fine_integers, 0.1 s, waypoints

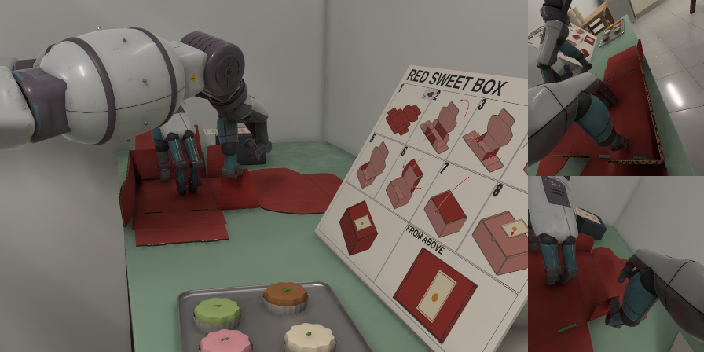R 843 69 68, 11 11 -99, 68 72 16, 26, tips 24 26 133, 25 90 135, 8 54 93. L 722 203 23, 1 0 -100, -29 96 0, 84, tips 21 -6 154, 30 -110 154, 6 -110 154. Base. Camera 616 -917 318, 25 94 -25, 97 -25 0
84275,6871,6808,11315,28583,2270,2625,2408,2575,13342,2469,9032,13498,840,5448,9312,72195,20299,2272,-4658,31009,-29,8353,2129,-616,15386,2985,-11046,15407,582,-10971,15432,0,0,0

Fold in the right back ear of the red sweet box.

84639,9455,5407,11305,28602,2154,2590,2481,2583,13271,2452,8987,13583,840,5449,9324,72080,20438,620,-4583,31169,39,9208,2032,-310,15398,2980,-11054,15403,549,-12096,15608,-48,-47,-1
